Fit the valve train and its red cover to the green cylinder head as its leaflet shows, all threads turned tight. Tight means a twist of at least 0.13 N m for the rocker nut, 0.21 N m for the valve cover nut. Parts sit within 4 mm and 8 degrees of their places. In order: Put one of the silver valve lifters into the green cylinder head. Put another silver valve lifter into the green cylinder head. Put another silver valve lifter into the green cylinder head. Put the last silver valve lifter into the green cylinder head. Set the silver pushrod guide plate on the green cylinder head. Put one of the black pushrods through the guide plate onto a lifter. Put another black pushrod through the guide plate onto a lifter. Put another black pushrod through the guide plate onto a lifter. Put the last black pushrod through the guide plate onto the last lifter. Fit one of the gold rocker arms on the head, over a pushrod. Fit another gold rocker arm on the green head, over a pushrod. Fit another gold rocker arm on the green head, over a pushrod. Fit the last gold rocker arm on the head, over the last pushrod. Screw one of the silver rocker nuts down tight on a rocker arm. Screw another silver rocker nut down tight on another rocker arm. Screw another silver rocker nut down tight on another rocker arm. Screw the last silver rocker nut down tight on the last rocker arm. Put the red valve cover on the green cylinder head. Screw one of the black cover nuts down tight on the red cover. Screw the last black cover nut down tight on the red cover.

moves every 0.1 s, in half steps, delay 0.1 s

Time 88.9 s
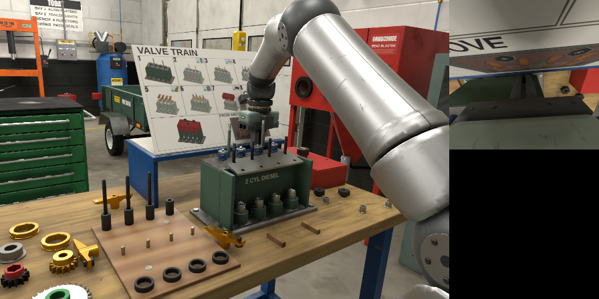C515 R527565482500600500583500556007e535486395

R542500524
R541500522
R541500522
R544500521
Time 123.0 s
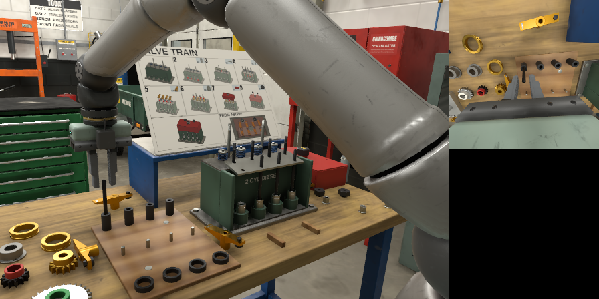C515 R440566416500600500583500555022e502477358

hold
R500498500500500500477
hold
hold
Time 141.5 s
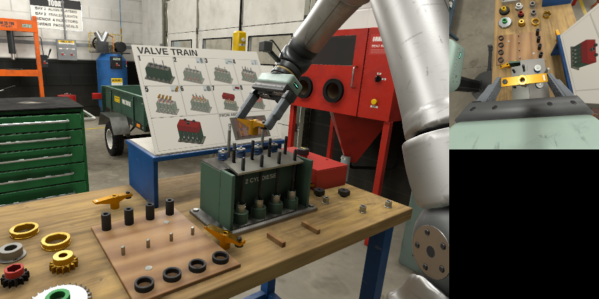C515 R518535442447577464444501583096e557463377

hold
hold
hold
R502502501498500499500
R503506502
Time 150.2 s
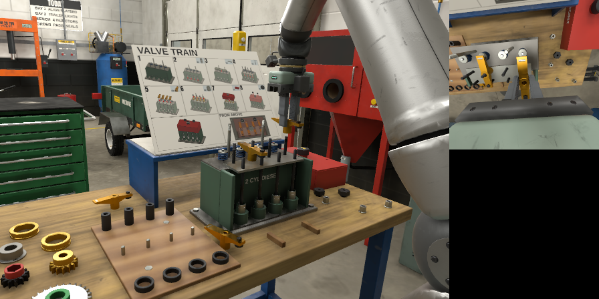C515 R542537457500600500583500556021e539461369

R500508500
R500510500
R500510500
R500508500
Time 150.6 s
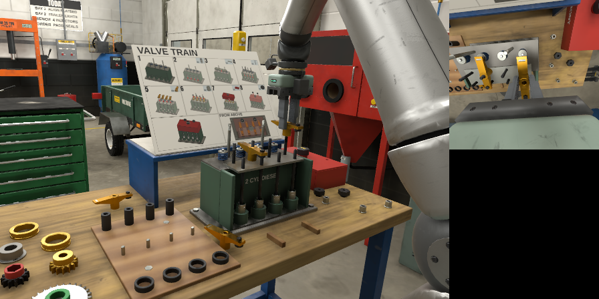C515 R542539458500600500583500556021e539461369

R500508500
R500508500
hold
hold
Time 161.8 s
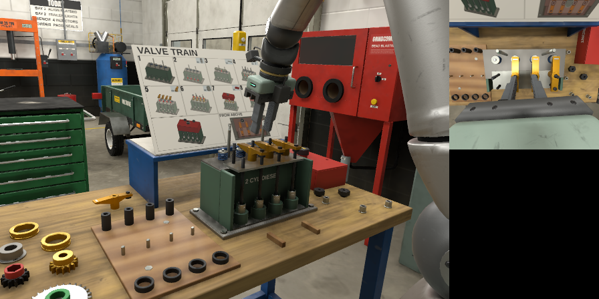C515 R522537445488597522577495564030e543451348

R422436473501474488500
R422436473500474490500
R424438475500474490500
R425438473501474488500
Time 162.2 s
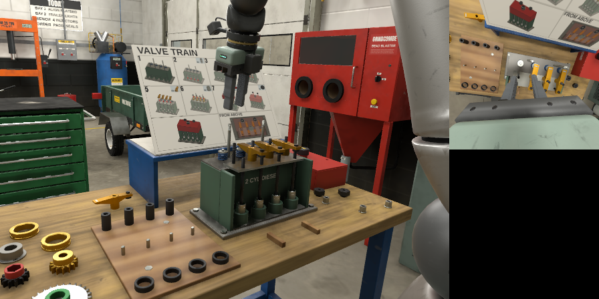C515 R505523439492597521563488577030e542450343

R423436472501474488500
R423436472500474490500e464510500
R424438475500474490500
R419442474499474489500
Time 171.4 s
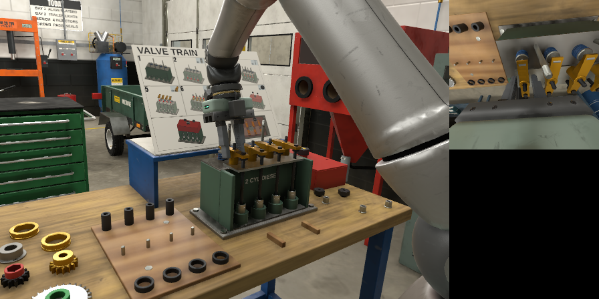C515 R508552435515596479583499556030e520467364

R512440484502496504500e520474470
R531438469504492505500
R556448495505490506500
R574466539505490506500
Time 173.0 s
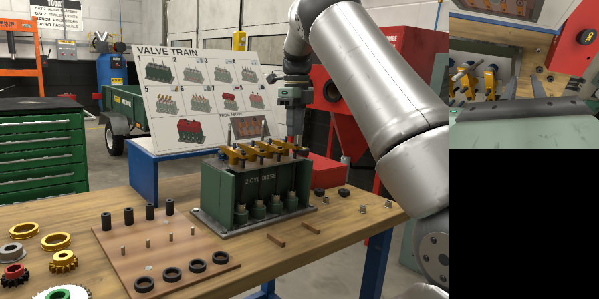C515 R553550480504600494567502574030e542482394

R512602540508492503500
R512598537508492503500
R510580530505494504500
R507558520503496502500
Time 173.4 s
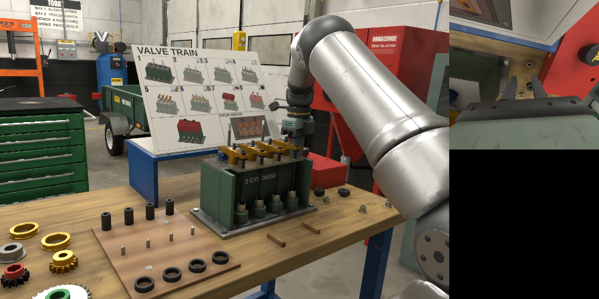C515 R556572489501600498562501578030e545493403

R503532510
hold
R500500500503500500500
hold
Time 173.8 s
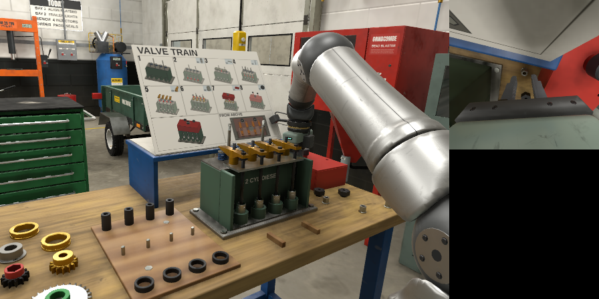C515 R557580492500600499561501579030e546498406

R500500500500500500500
hold
R500500500
R500502500
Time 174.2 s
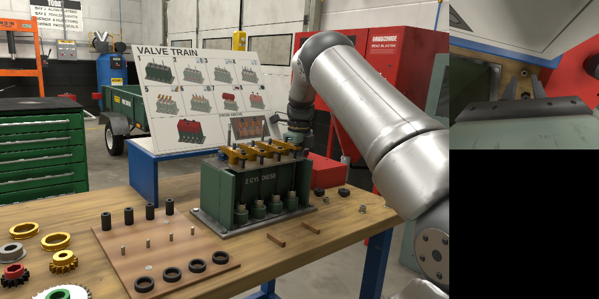C515 R557580492500600500561500579030e546497405

R500514500
R500530500500498500500e494514505
R500536500e492518507
R500534500
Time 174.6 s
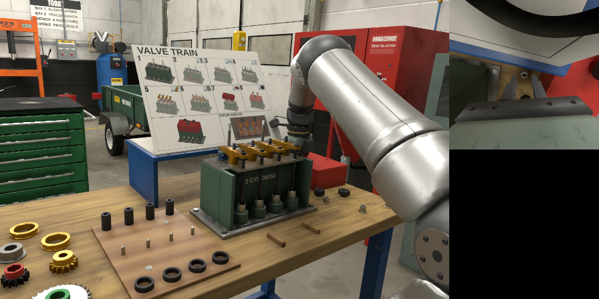C515 R557585492500600500560500580030e546499406

R500532500
R500530500
R499516502
R499504502500500500470
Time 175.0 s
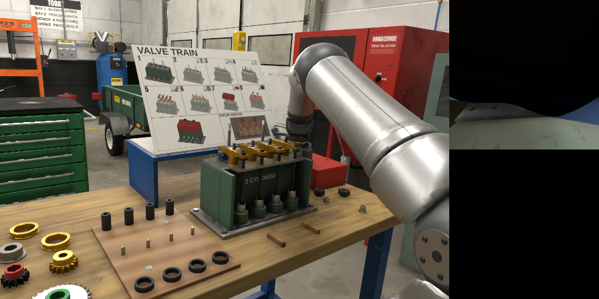C515 R557591492500600500560500580030e545502407

R500500500
hold
hold
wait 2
R500496500
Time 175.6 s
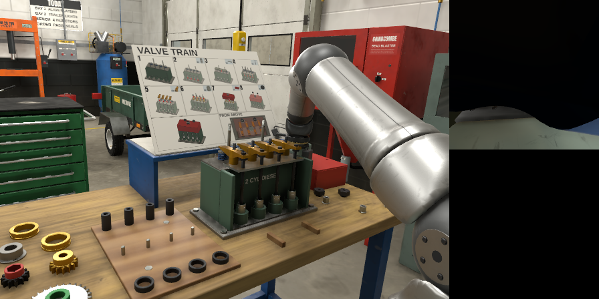C515 R557591492500600500560500580015e545503408

R498476499
R499450494500496500500
R498428483500480500500
R496418469500462500500
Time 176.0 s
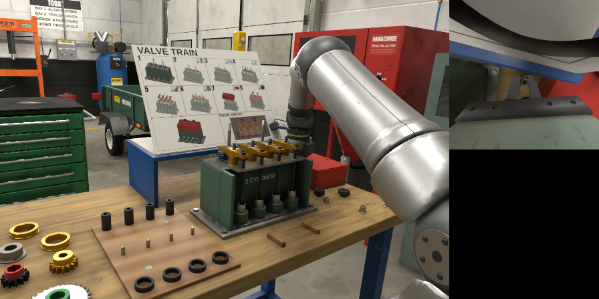C515 R557584491500600500557500582015e545499406

R495408461500454500500
R494404458500450500500
R493402457498448499500e502434451
R491404456498448499500e503440450
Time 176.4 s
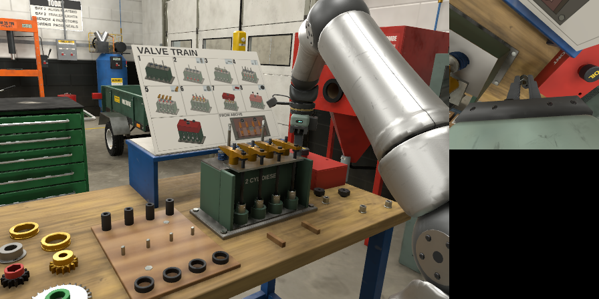C515 R556563482500600501524499597015e546483396

R484408452497446500500e504442445
R474414445499442502500
R456428439500440500500
R444442435498440499500
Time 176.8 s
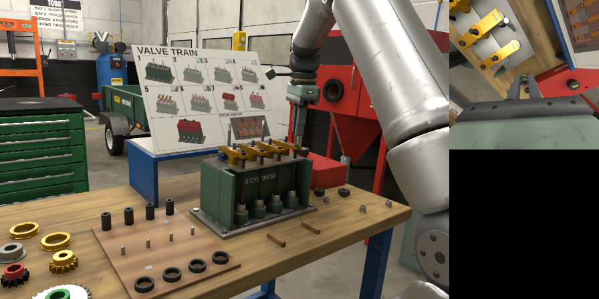C515 R551543471500600501481499598015e547469384

R431460432498440499500
R424476432500442500500
R420490434500446500500
R416498436498448499500
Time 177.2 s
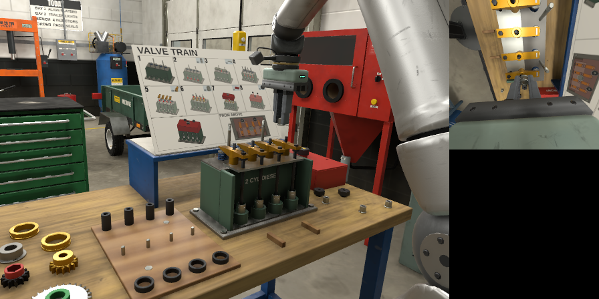C515 R535536456500600501439499580015e547459369

R415502437497450500500
R415502437499450502500
R421504439500454500500
R428508445500460500500
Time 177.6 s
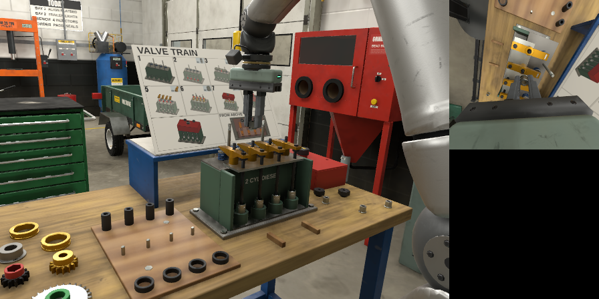C515 R517536442500600500413500550015e545455360

R453518466499474502500
R481526485499488502500
R495520496500494500500
R498506499500498500500
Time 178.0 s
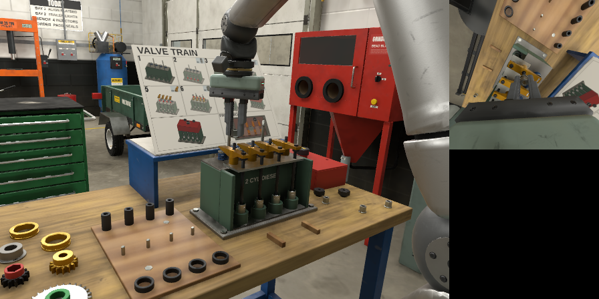C515 R508540435500600500406500535015e544454357

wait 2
R500500500
R501504498
R503508500502502501500
R502510501
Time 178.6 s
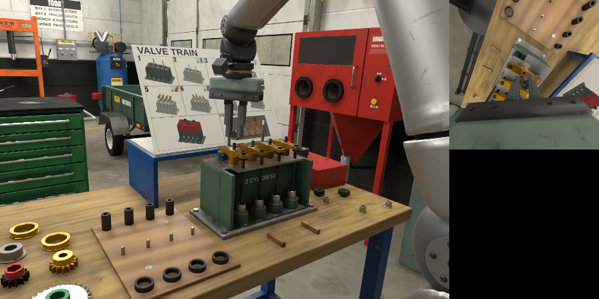C515 R508541435500600500406500534015e544454357

R500512500
R500512500
R500510500
R500510500
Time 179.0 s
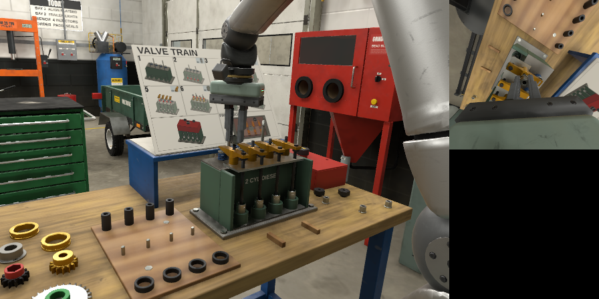C515 R508543435500600500406499535015e544454357

R500510500
R500510500
R500508500
R502506501
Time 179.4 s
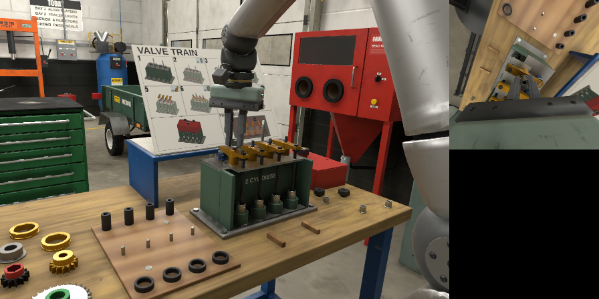C515 R508546435499600500406499535015e543454358

hold
R500500500
R502500501
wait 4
R502500501500544500500
R502502501500588500500
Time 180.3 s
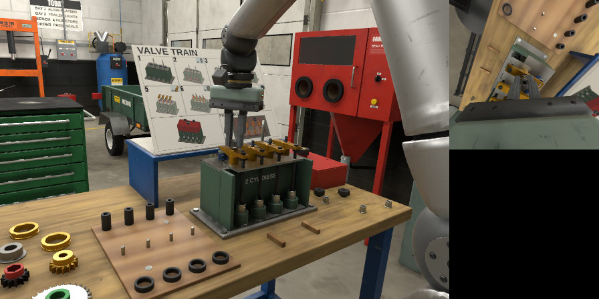C515 R508546435500600500408499539015e543454358

R502502501500602500500
R502502501500604500500
R502502501500604500500
R502502501500604500500
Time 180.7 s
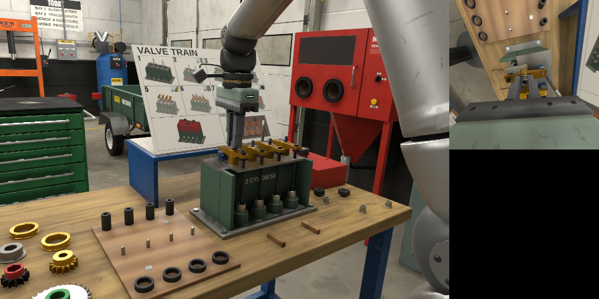C515 R508546435500600501462499593015e541454357

R502502501500604500500
R502502501500604500500
R502502501500604500500e479502491
R503502500502604501500
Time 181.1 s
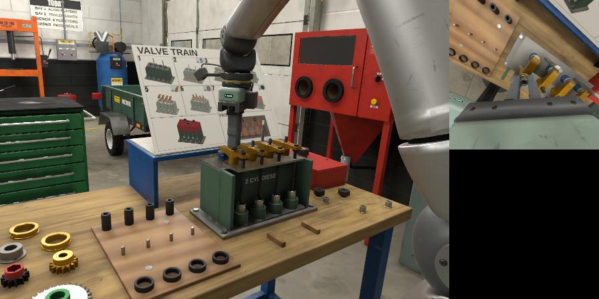C515 R508546435500600500540500592015e538455356

R503502500502602501500
R503502500499602502500
R503502500499604502500
R503502500500604500500
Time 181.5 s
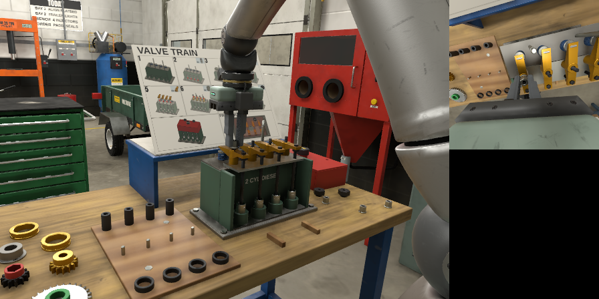C515 R508546435500600501594500535015e534455354

R503502500500604500500
R503502500500604500500e473508492
R503502500500602500500
R503502500500602500500
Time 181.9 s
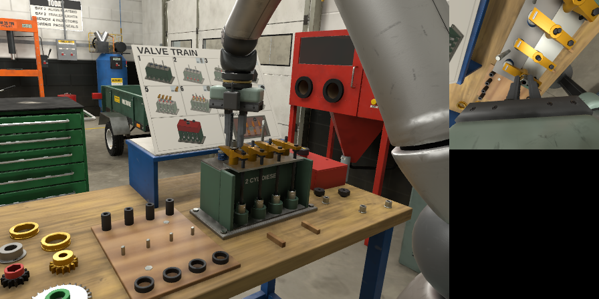C515 R508546435500600501591500458015e529457352

R503502500499604502500
R503502500499604502500
R503502500500604500500e467514490
R502502501500604500500
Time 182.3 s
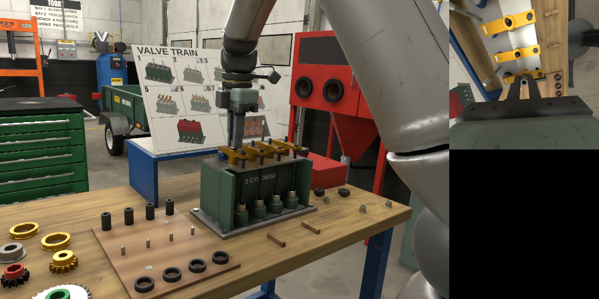C515 R508546435500600500533500406015e524458351

R502502501500604500500
R502502501500602500500
R502502501500602500500
R502502501500598500500e460522490
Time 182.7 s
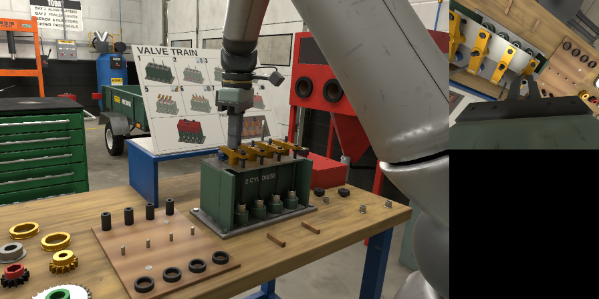C515 R508546435500600500456500410015e517462348

R502502501500566500500
R502502501501530498510
hold
R498500499500494500500
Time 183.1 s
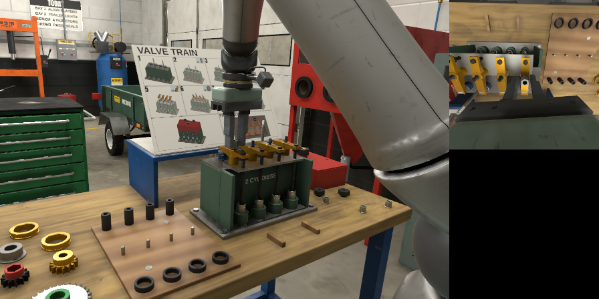C515 R509546435500600501423501436025e511465347

R500500500500456500500
R500500500500416500500
R500500500500400500500
R500500500500398500500
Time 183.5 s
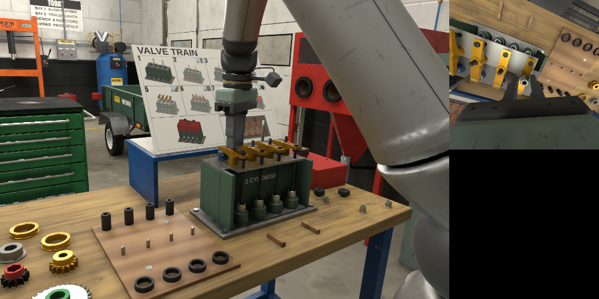C515 R509546435500600501457501410025e514463348

R500500500500396500500
R500498500500396500500
R500498500500398500500
R499500502500398500500
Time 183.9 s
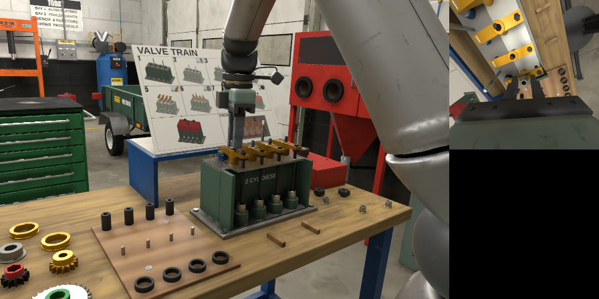C515 R509546435500600500535501406025e523459350

R500500503501398498500e520494507
R500500500501396498500
R498500499498396499500
R500500500498398499500
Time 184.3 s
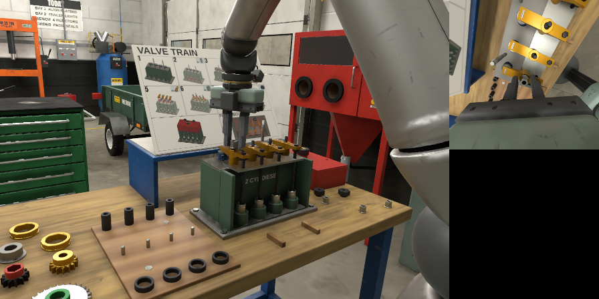C515 R508546435500600501592500460025e528457352

R500500500500398500500
R500500500500396500500
R500500500500396500500
R498500499500398500500
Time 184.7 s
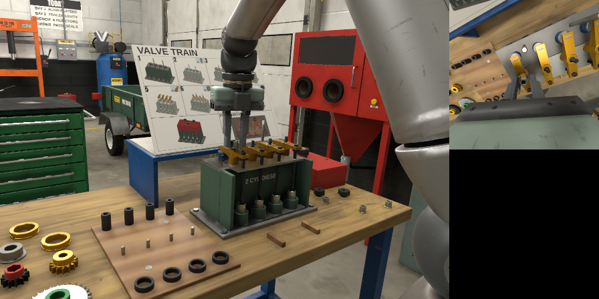C515 R508546435500600500593500537025e533456354

R500500500500398500500
R500500500500398500500e509498504
R500500500501398498500
R498500499501396498500
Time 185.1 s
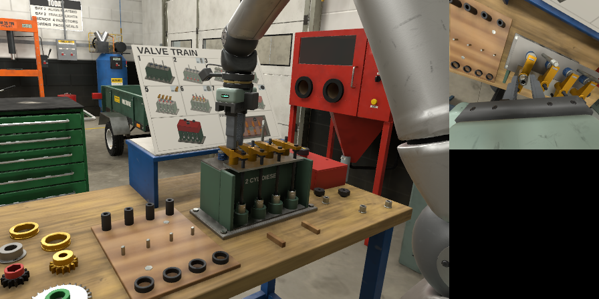C515 R508546435500600500539500592025e537455355

R500500500500396500500
R501500498500398500500
R501500498500398500500
R500500500500396500500
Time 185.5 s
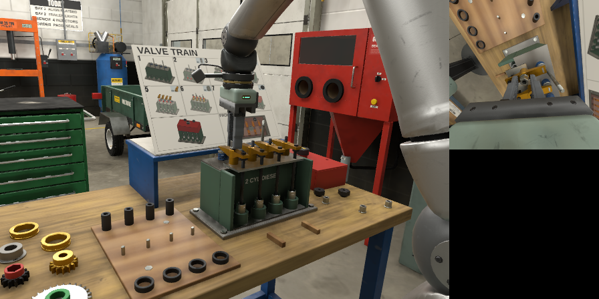C515 R508546435500600501461499592025e540454356

R500500500501396498500
R500500500501404498500
R500500500500436500500
R500500500500470500500
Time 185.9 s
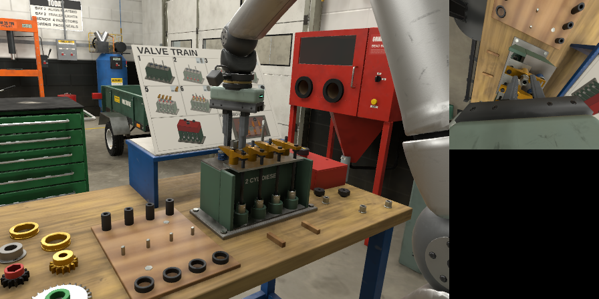C515 R508546435500600501409500542025e543454358

R500500500
hold
R500500500500500500474
hold
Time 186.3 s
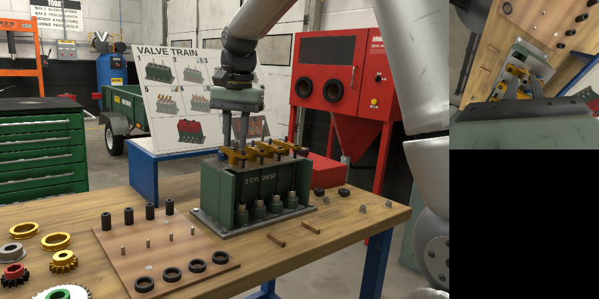C515 R508546435500600501406500535023e544454358

hold
hold
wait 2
R501500498500544500500
R501500498499590502500
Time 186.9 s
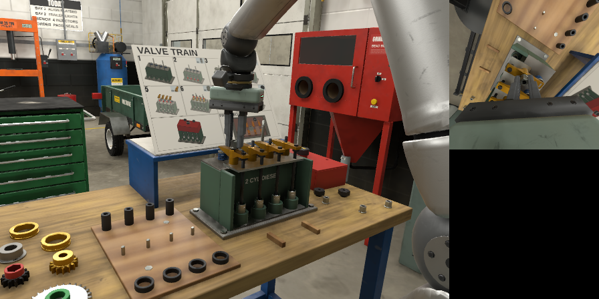C515 R508546435500600501408500539015e544454358

R501500498499604502500
R500500500500604500500e479502491
R500500500500604500500
R500500500500604500500
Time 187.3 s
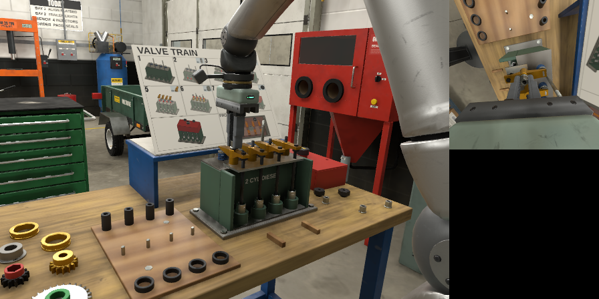C515 R508546435500600501463499593015e541454357

R500500500499604502500
R500500500499602502500
R500500500500602500500
R502500501500604500500
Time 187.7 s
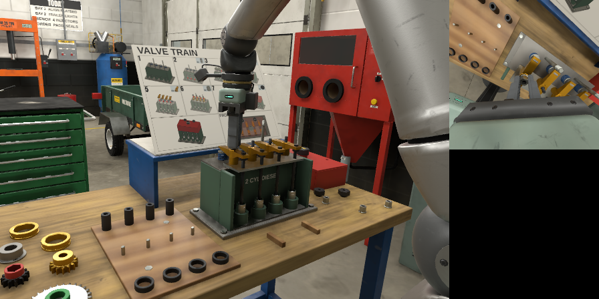C515 R508546435500600500540500592015e537455356

R502500501502604501500
R502500501502602501500e479504491
R502500501500602500500
R502500501500604500500
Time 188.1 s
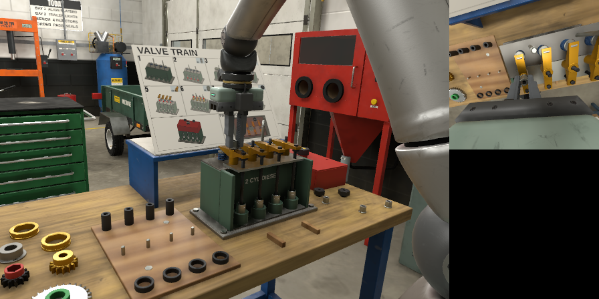C515 R508546435500600500593500536015e534456354

R502500501500604500500
R502500501502604501500
R502500501502604501500
R502500501500602500500
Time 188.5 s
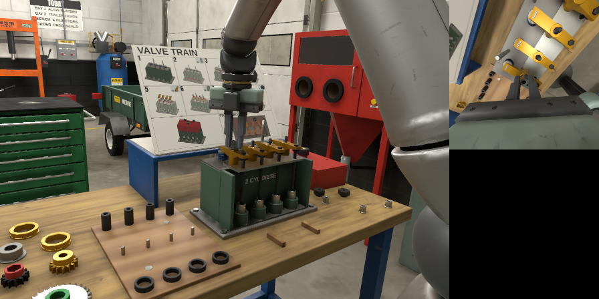C515 R508546435500600500590500457015e529457352

R502500501500602500500e470510490
R502500501500604500500
R503500500500604500500
R503500500502602501500
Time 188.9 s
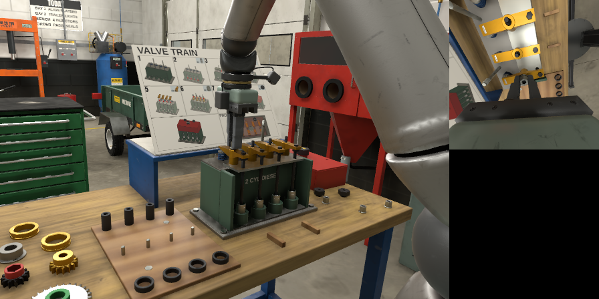C515 R508546435500600500533500405015e523459350

R503500500502602501500
R503500500500604500500e462518491
R503500500500604500500
R503500500500596500500
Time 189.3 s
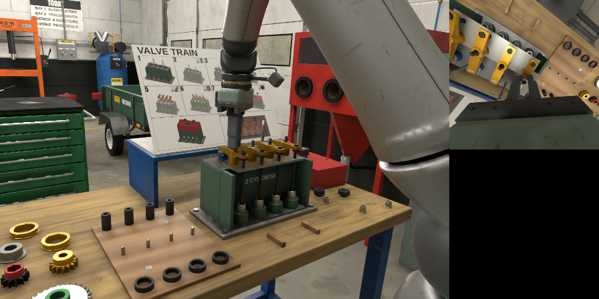C515 R508546435500600501455500411015e516462348

R503500500500564500500
R503500500500530500510
R503500500500510500500
hold
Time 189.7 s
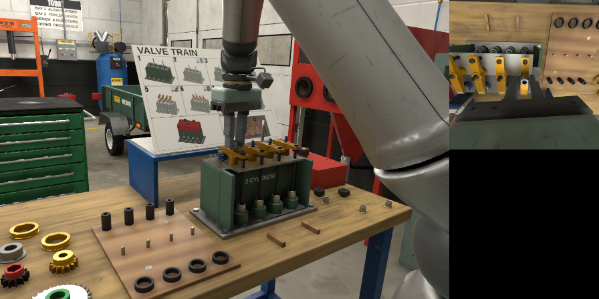C515 R509546435500600501423500436025e511465347

R498500499500500500500
R498500499500492500500
R500500500500456500500
R500502500500416500500
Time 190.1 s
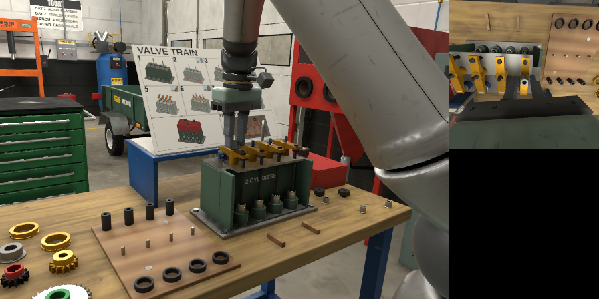C515 R508546435500600501428500431025e512464347

R502500501500400500500
R500500500501398498500
R500500500501396498500
R500498500498396499500
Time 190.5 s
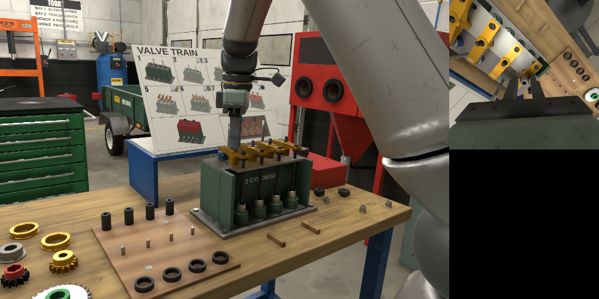C515 R508547435500600501495501400025e519460349

R500498503500398500500e523492510
R499500502500398500500
R500500500500398500500
R500500500500398500500
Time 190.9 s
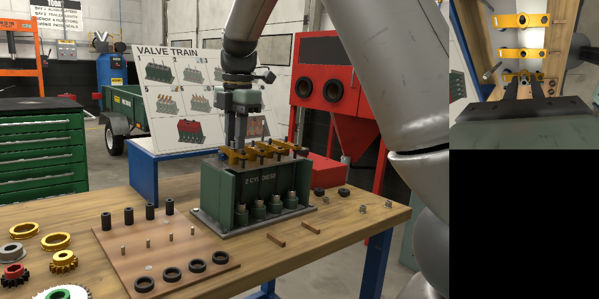C515 R508546435500600501568501427025e525458351

R501500498500396500500
R500500500500396500500
R500500500501398498500
R497500500501398498500
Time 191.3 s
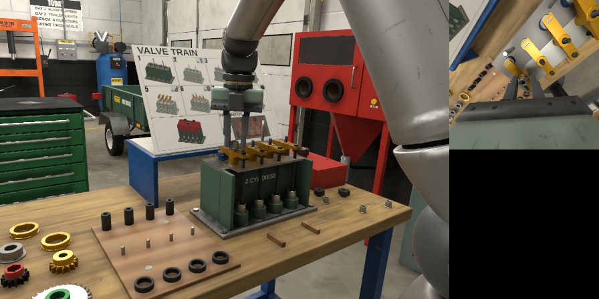C515 R509546435500600501600500498025e531456353

R498500499498396499500
R500500500498398499500
R500500500500398500500
R500500500500396500500e510498503
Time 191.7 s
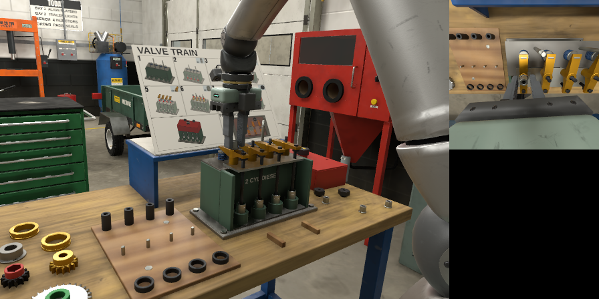C515 R508546435500600500571500570025e535455355

R500500500500396500500
R498500499500398500500
R503500500501398498500
R501500498501398498500
